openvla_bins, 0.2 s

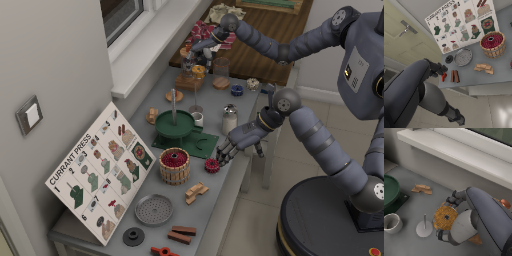R 26 -237 1738, -8 94 33, -97 -15 20, 49, tips 16 14 124, 24 77 125, 6 78 125, -10 43 56, -22 42 51. L 139 79 1220, 2 76 65, 100 -7 5, 96, tips 15 12 123, 21 -106 124, 4 -106 125, -13 -107 122, -28 -104 102. Camera 1129, -2 -76 -65

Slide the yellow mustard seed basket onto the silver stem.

125 133 119 128 128 128 90 128 128 128 128 128 128 128 128 128 128 128 128 128 128 128 128 128 128 128 128 128 255 128 128 128 128 128 128 128 128 128 128 128 128 128 128 128
